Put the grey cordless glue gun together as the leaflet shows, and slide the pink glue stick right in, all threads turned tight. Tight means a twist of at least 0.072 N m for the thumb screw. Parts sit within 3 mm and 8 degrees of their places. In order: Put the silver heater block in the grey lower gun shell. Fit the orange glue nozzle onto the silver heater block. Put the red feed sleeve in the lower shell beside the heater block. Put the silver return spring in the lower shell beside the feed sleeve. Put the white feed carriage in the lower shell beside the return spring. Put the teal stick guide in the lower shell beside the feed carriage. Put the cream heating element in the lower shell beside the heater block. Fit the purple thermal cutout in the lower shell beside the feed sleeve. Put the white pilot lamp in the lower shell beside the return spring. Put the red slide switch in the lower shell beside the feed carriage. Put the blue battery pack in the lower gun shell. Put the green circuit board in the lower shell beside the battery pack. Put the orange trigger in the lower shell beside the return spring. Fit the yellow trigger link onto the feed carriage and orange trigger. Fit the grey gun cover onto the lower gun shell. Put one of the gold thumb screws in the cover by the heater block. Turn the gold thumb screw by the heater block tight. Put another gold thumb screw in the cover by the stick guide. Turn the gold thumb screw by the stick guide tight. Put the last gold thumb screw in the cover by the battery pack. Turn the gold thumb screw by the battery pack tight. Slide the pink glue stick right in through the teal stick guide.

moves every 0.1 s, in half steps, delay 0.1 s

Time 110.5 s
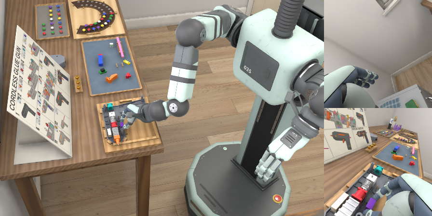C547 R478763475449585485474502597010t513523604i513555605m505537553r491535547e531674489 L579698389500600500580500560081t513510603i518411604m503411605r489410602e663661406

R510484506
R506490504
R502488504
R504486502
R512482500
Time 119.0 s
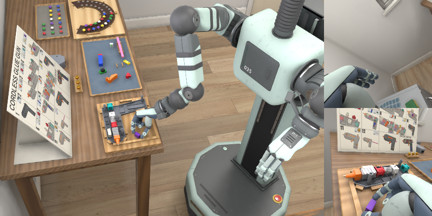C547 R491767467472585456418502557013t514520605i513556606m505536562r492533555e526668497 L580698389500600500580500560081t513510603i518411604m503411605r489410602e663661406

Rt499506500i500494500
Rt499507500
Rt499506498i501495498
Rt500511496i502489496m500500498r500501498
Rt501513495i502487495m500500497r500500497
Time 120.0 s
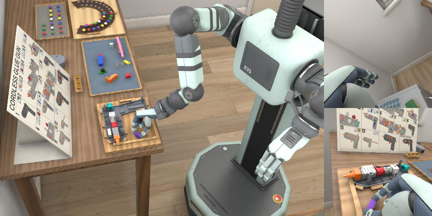C547 R491767467472585456418502557008t513524605i513552606m506537558r492534551e526668497 L580698389500600500580500560081t513510603i518411604m503411605r489410602e663661406

R500492502
R500482502m500500498r500501498
R500464502500502500500
R498450504500504500500
R492454508500512498500m500501499r500501499
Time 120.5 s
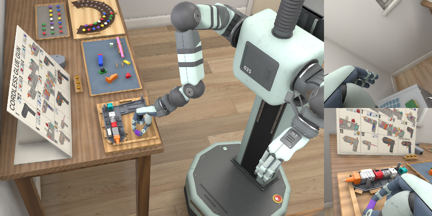C547 R491762467471585456418502558008t513524605i513552606m506537555r492535549e527665498 L579699389500600500580500560081t513510603i518411604m503411605r489410602e663661406

R484468510502524498500
R472484514504538498500
R464494516504548498500
R460500518502554498500
R462504520500554500500e502534474
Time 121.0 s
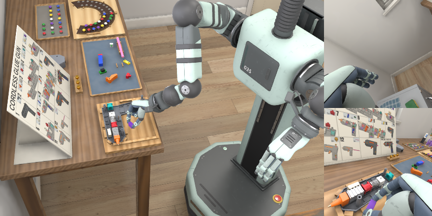C547 R484756471461587469440502580008t513524605i513552606m506538554r492535548e528663499 L579699389500600500580500560081t513510603i518411604m503411605r489410602e663661406

R464508520498550504500e508536468
R470512518498544506500
R478512512498530504500
R488508508498516502500
R496502506500508502500
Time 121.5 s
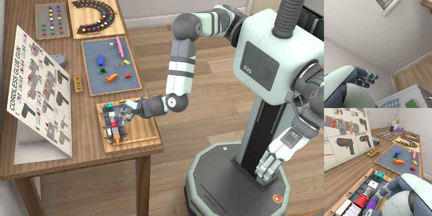C547 R476759474450585484472502596008t513524605i513552606m506538554r492535548e528671493 L579699389500600500580500560081t513510603i518411604m503411605r489410602e663661406

hold
hold
hold
R500500502
R500502502
R500508502
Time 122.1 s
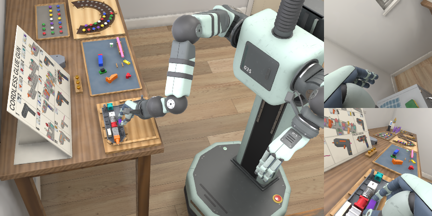C547 R476759475449585485475502597008t513524605i513552606m506538554r492535548e528673492 L580699389500600500580500560081t513510603i518411604m503411605r489410602e663661406

R502516502500500498500
R502522502t502508498i501491497
R500524502
R500522502
R500520502t501509498
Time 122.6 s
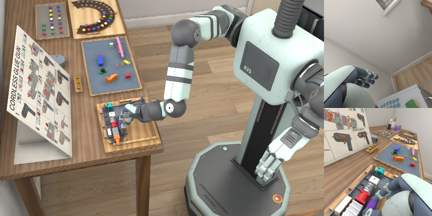C547 R476764475450585486475502597008t514524604i513552606m506538554r492535548e527676491 L580698389500600500580500560081t513510603i518411604m503411605r489410602e663661406

R500514500t501510497i502488496m500500499r500501499
R498510500t501512497i502487496
Rt502513496i502485495
Rt503515496i503484494
Rt503516495i503482493
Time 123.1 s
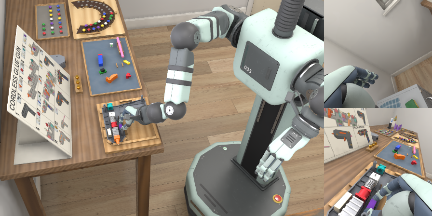C547 R476766475449585485475502597007t513525604i513552606m506538553r492536547e527678491 L580698389500600500580500560081t513510603i518411604m503411605r489410602e663661406

hold
Rt503520493i503479491
R498508502t504530487i506470484
R500512502t505532484i507468482
R500516500t505533484i507468482
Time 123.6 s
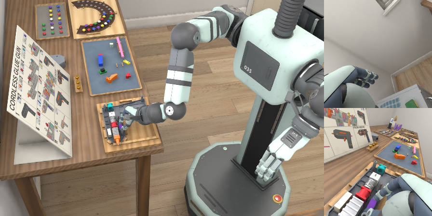C547 R476766475449585485474502597007t514525604i513551605m506538553r492536547e527679491 L580698389500600500580500560081t513510603i518411604m503411605r489410602e663661406

R500520500
R500524502
R498528502t502532485i506469483
R498500502500500498500t502531485i506470484
Ri505472485
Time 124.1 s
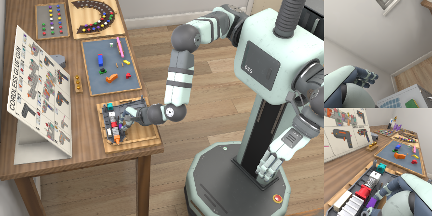C547 R476767475448584485475501597007t515525605i514550605m506538553r492536547e527680490 L580698389500600500580500560081t513510603i518411604m503411605r489410602e663661406

Rt501531486
hold
hold
hold
R500496502498500498500t503529487i505472486
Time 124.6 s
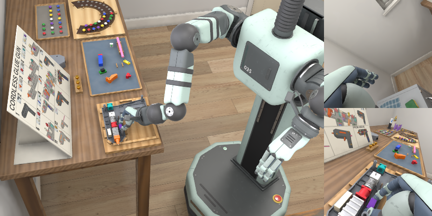C547 R476767475449585485475501597007t514525604i514551605m506538553r492536547e527679490 L580698389500600500580500560081t513510603i518411604m503411605r489410602e663661406

R500492502t503527488i505473487
R500486502t502524491i504477490
R500484502t501516495i503484494m500500499
R500488502t501511497i502488496
Rt501511497
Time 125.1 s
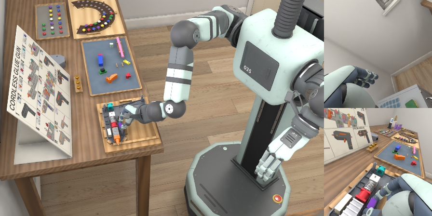C547 R476764475450585485475502597007t514525605i514552605m506538552r492536547e527677491 L579698389500600500580500560081t513510603i518411604m503411605r489410602e663661406

hold
Rt502514496i502485495
Rt503521493i504480492m500500501
R500500502500502498500t503525490i505476489
R502500502500504494500t503523491i501477489
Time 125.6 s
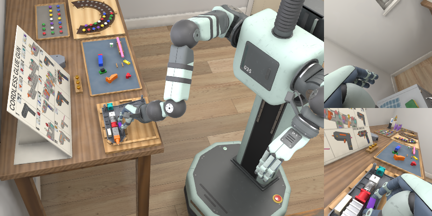C547 R476764475450585485475503597007t513525605i520551606m506538552r492536547e527676491 L580698389500600500580500560081t513510603i518411604m503411605r489410602e663661406

R502500502498504492500t504514496i496484494
R502500502498504492500t505514496i500485494
R500502502498502494500
R500506502t504516495i503483494
R500512502t503519494i503481493
